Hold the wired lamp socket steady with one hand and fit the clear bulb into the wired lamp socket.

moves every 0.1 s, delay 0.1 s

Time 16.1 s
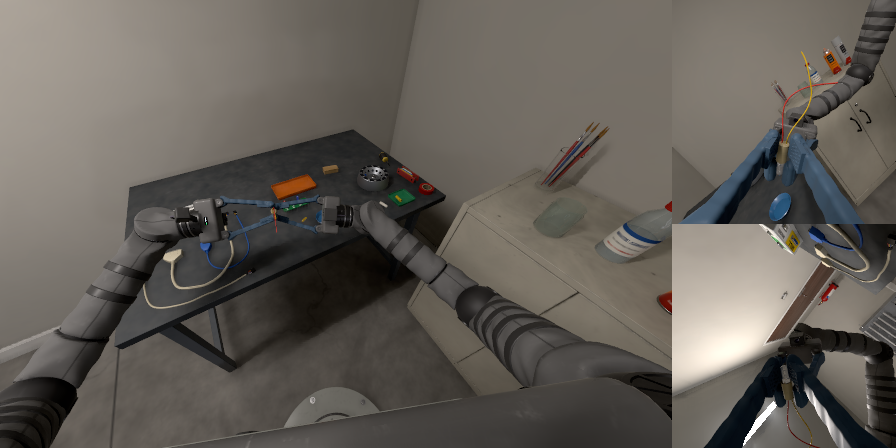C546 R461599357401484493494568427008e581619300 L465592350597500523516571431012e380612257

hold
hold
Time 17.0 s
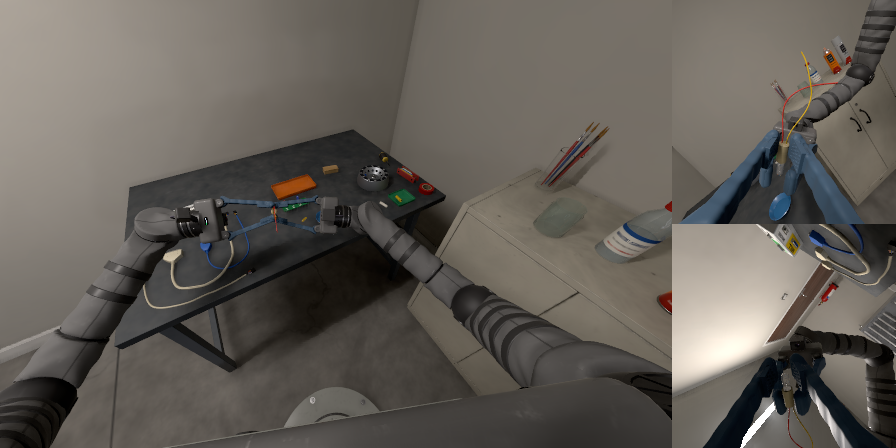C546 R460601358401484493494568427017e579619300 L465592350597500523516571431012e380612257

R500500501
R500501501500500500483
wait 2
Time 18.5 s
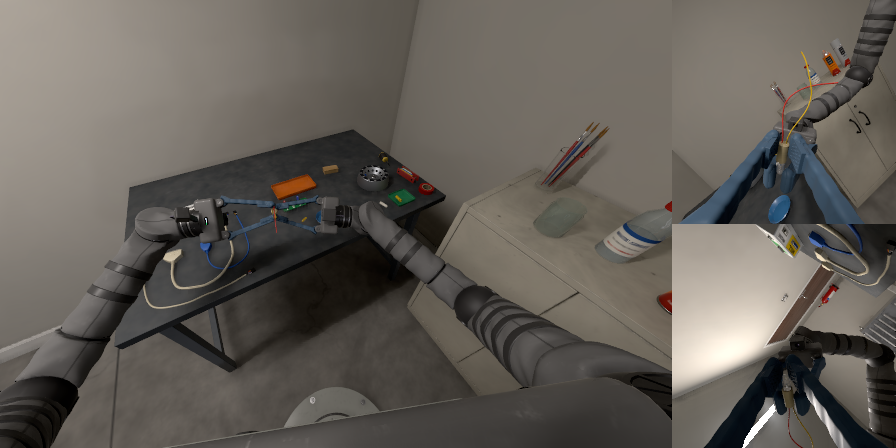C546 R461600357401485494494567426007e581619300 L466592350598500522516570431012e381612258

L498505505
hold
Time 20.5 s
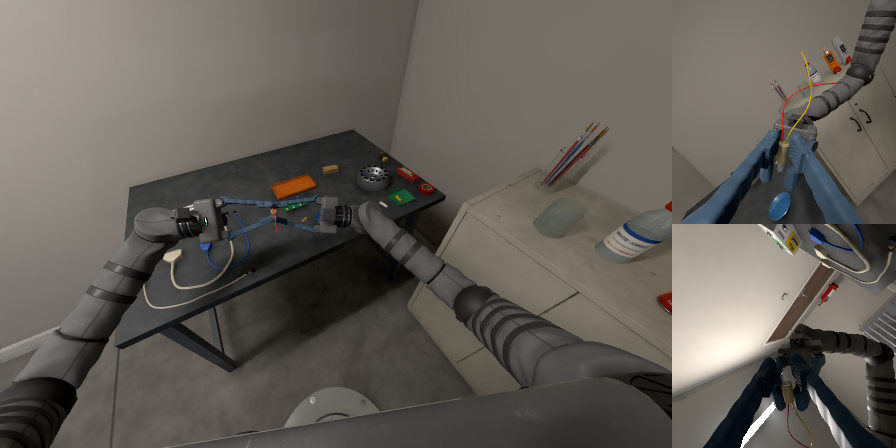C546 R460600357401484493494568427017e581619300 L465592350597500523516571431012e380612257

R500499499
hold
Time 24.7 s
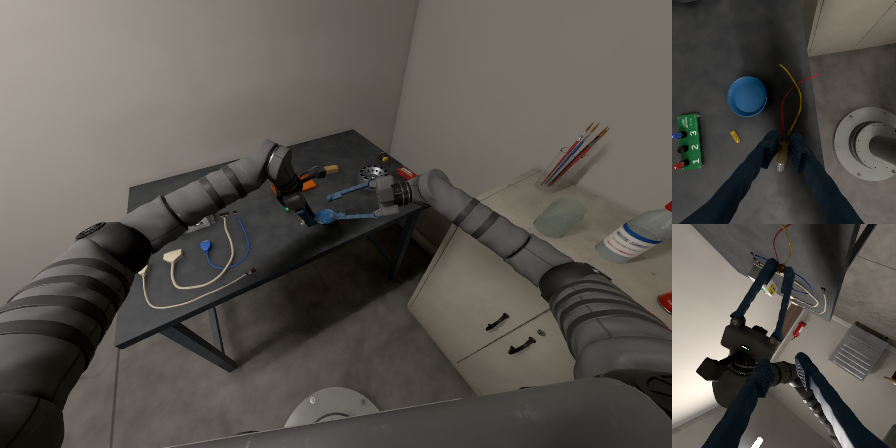C546 R498598359402519493518567428031e615596301 L483634379517598511526507404012e416573314

L498547503489492515500
L498540501
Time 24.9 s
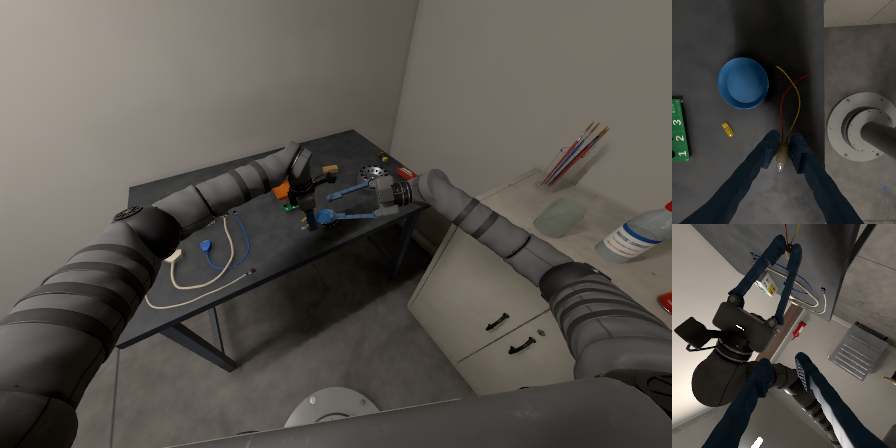C547 R496600361402519493518567428031e613598302 L480644382504600502532501405012e425574318

L498530499e511517497
L498521499
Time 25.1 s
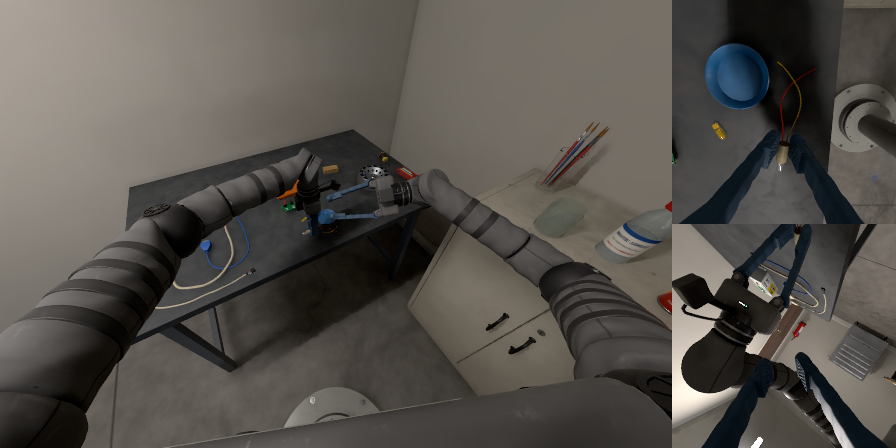C547 R496600361402519493518567428031e613598302 L480650382500600500534500406012e428576318

L499513499
L499507500
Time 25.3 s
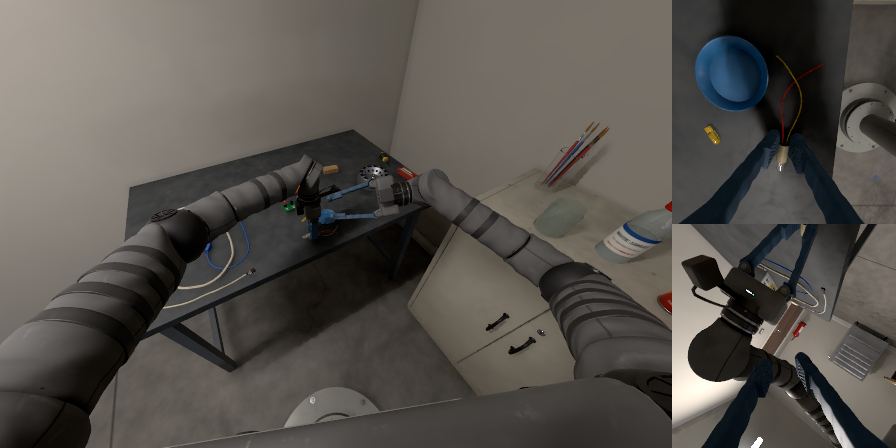C546 R498598359402519493518567428031e615596300 L482652380500600500534500406012e430577315

hold
hold
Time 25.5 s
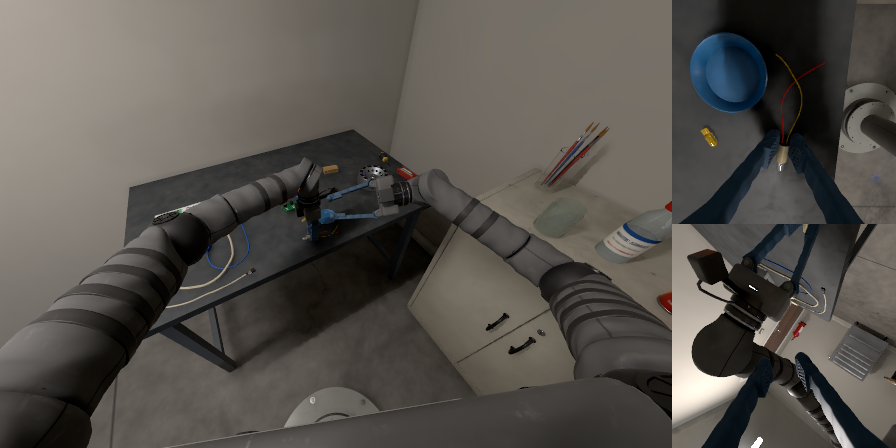C547 R496600361402519493518567428031e613598302 L480655382500600500534500406012e428579317

L500501500
hold
hold
L500501500500500500518
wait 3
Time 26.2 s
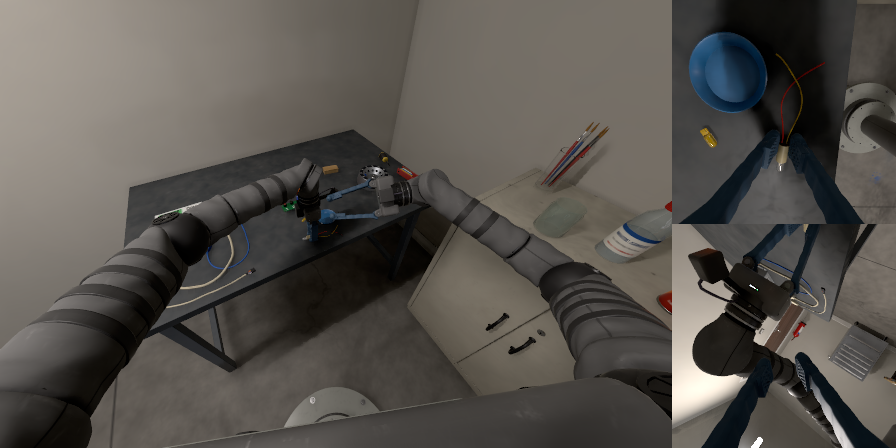C546 R498598359402519493518567428031e615596301 L482653380500600500534500406012e430577315

hold
hold
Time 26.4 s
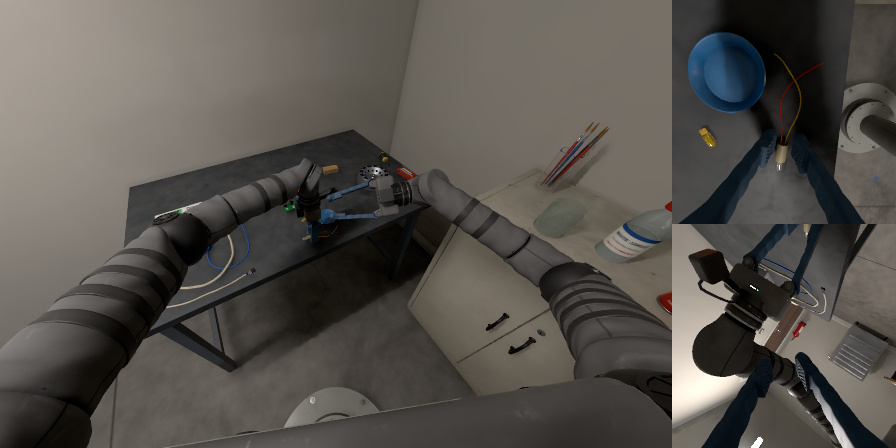C546 R498598359402519493518567428031e615596301 L482653380500600500534500406029e430577315

hold
hold
L499497501
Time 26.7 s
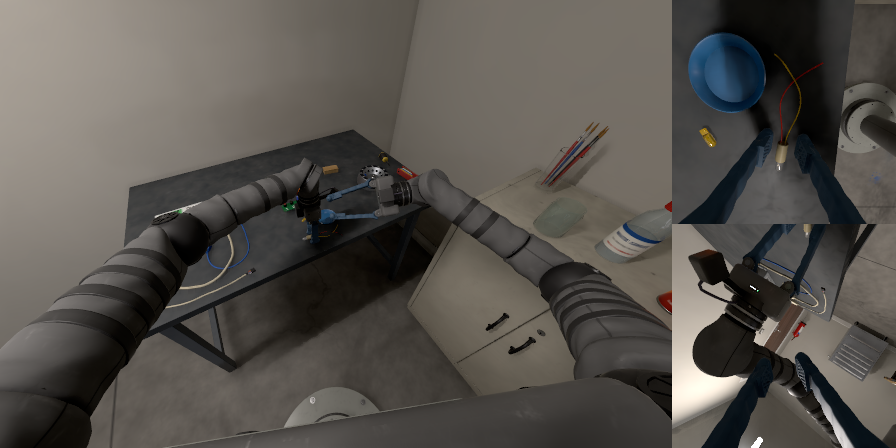C546 R498598359402519493518567428031e615596301 L482653380500600500534500406029e430577315

L499488501
L500472500
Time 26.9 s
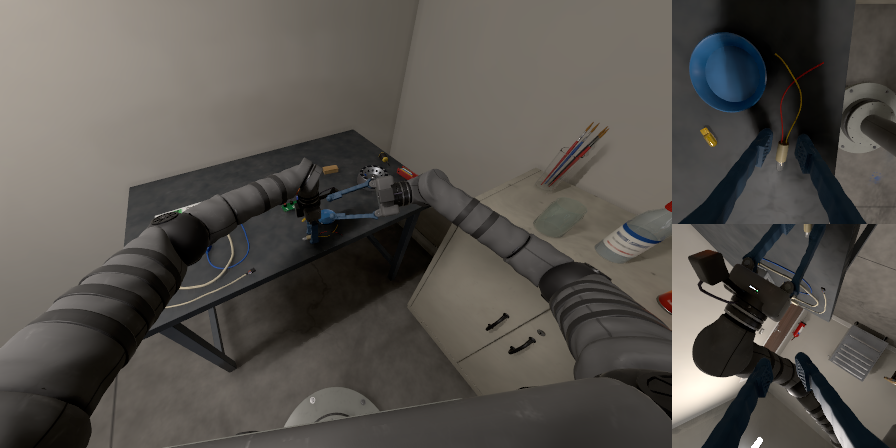C546 R498598360402519493518567428031e615596301 L481652380500600500534500406030e430576315

L501456500
L500450500
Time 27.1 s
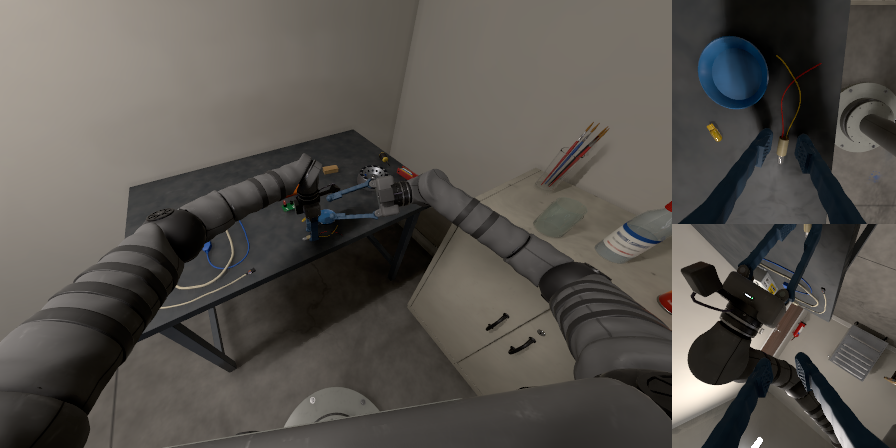C546 R498598359402519493518567428031e615596300 L482645380500600500534500406030e428573316

L500453500
L500466499
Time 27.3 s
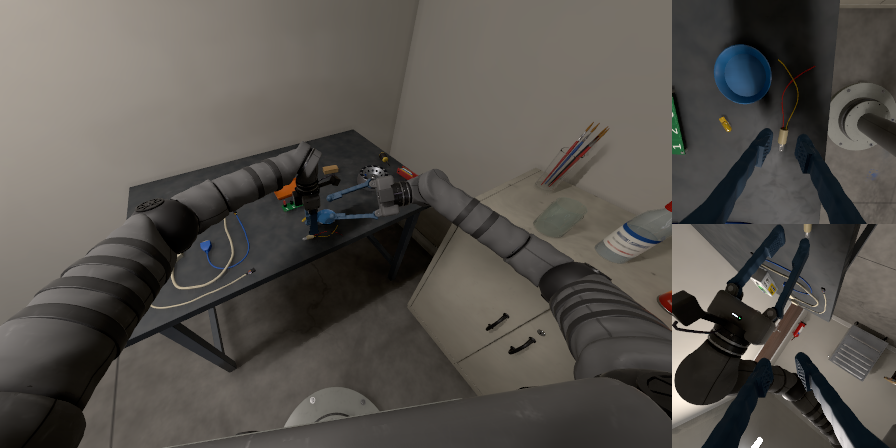C547 R496600361402519493518567428031e613598302 L480639382500600500534500406030e425569319

L500481500
L500492499
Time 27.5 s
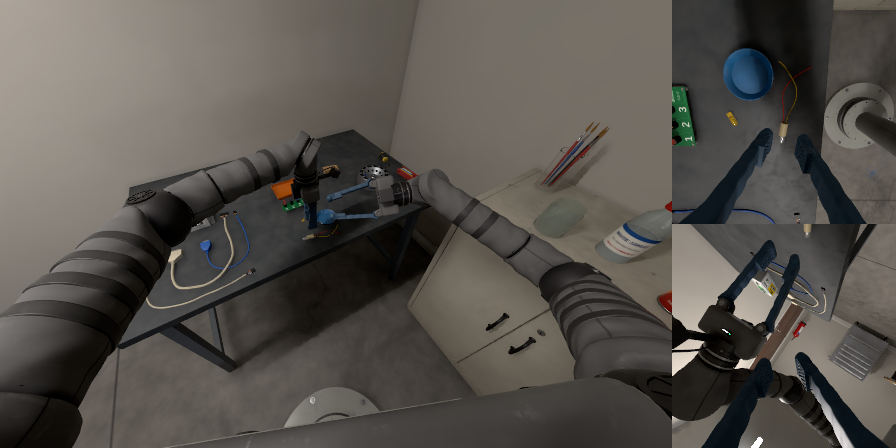C546 R498598359402519493518567428031e615596301 L482633380500600500534500406030e426565318

L500498500
hold
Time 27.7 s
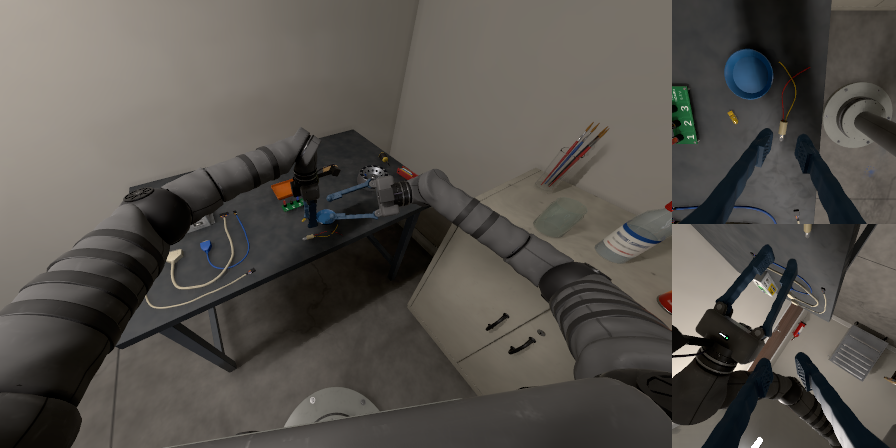C546 R498598359402519493518567428031e615596300 L482632380500600500534500406030e426565318

hold
hold
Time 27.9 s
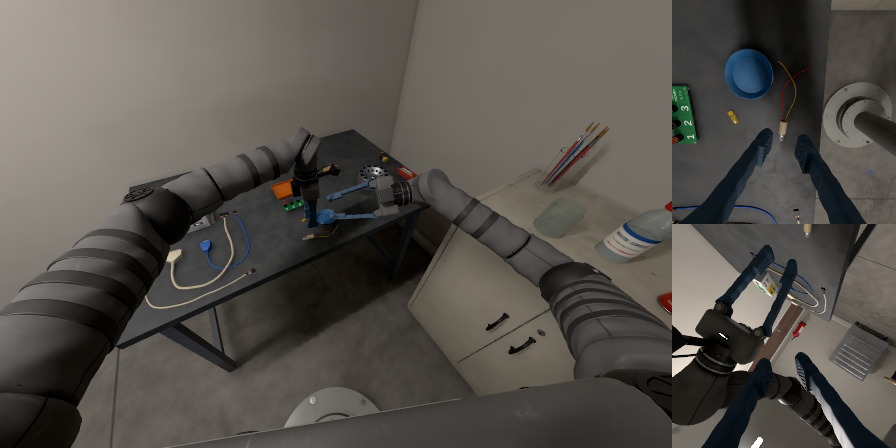C546 R498598359402519493518567428031e615596300 L482632380500600500534500406030e426565318

hold
hold
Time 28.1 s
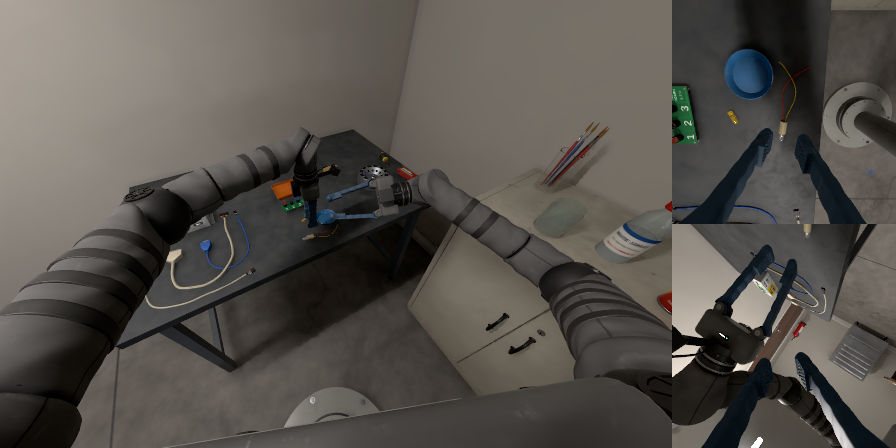C546 R498598359402519493518567428031e615596300 L482632380500600500534500406030e426565318

hold
hold
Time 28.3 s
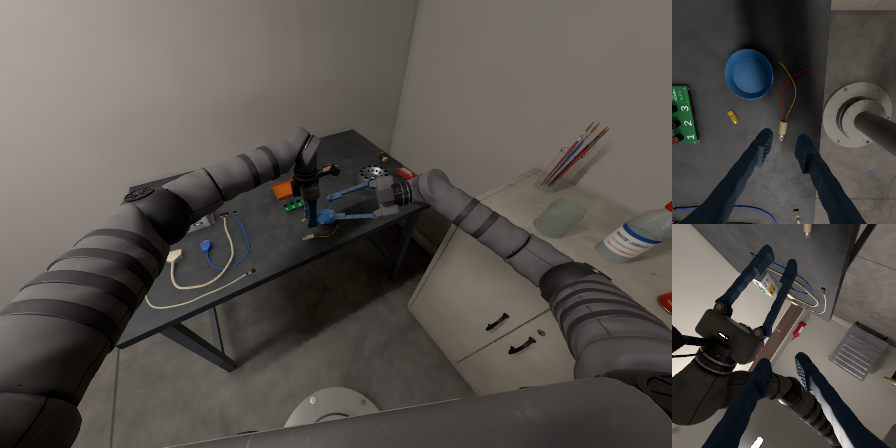C546 R498598359402519493518567428031e615596300 L482632380500600500534500406030e426565318

hold
hold
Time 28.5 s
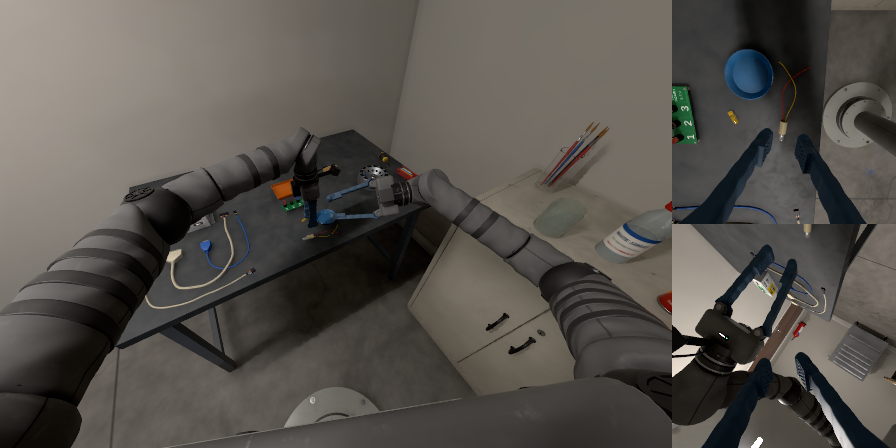C546 R498598359402519493518567428031e615596300 L482632380500600500534500406030e426565318

done
